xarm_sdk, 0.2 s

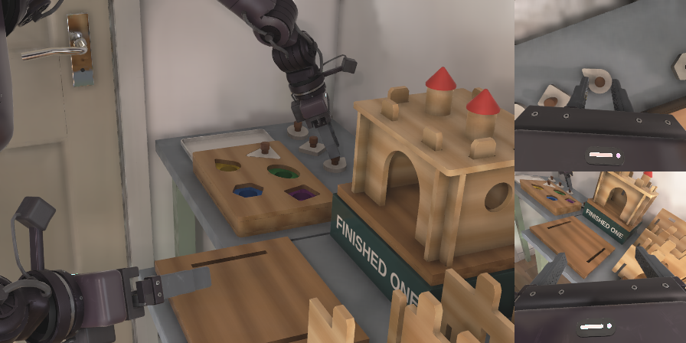R 391 -86 188, 44 85 -30, 85 -29 43, 110. L 488 637 46, 39 7 -92, 16 -99 0, 36. Base. Camera 631 -692 629, -20 88 -43, 97 22 1
right.set_servo_cartesian([391.1, -85.8, 187.7, 125.0, -58.6, 121.6])
right.set_gripper_position(850)
left.set_servo_cartesian([487.8, 637.5, 46.1, -179.9, -23.6, 9.3])
left.set_gripper_position(276)
base.move(0.0, 0.0, 0.0)

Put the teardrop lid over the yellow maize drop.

right.set_servo_cartesian([391.1, -85.8, 187.8, 124.8, -58.6, 121.8])
left.set_servo_cartesian([490.5, 638.0, 32.4, -179.9, -23.4, 9.2])
left.set_gripper_position(238)
